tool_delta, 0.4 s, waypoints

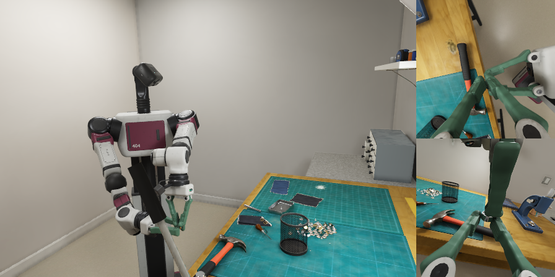R -116 478 861, 91 1 -41, -41 0 -91, 20. L -108 450 850, -1 97 -24, -91 9 41, 1. Camera 600, -1 21 98, 100 4 0

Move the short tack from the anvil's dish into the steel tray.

R502500499500501500480 L501498492500500500499
